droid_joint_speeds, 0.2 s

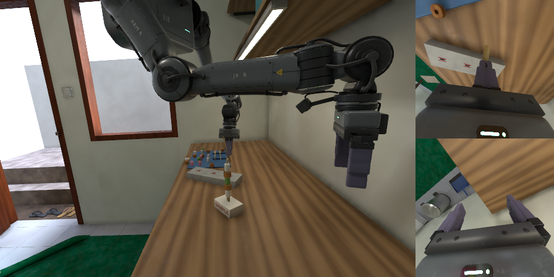R joints 25 -3 -6 71 1 -96 5, 570 -190 234, 0 0 -100, 0 100 0, 94. L joints -18 52 -36 111 -43 -39 4, 180 238 115, 0 -23 -97, 100 1 0, 2. Torso joints 679. Base. Camera 459 -632 394, -40 89 -21, 92 40 -6

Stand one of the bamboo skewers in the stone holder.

[0.00, 0.00, 0.00, 0.00, 0.00, 0.00, 0.00, 0.00, 0.31, -0.31, -0.05, -0.29, -0.28, 0.60, -0.20, 1.00, 0.000, 0.000, 0.000, 0.00]
